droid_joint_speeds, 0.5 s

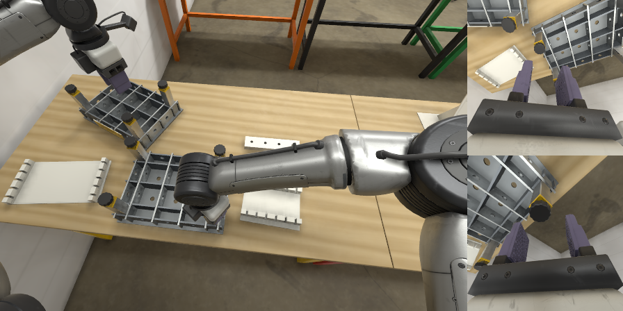R joints 103 -7 -107 108 97 -68 129, 322 134 215, 0 0 -100, -31 -95 0, 56. L joints 110 70 -99 99 98 -99 11, 484 451 362, 0 0 -100, -30 -95 0, 37. Torso joints 374. Base. Head 23 60. Camera 221 26 706, 46 19 -87, 39 -92 0

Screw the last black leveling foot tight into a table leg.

[0.19, 0.22, 0.17, 0.44, 0.11, -0.06, 0.20, 0.40, 0.00, 0.00, 0.00, 0.00, 0.00, 0.00, 0.00, 0.35, -0.001, 0.000, 0.000, 0.000, 0.00, 0.00]
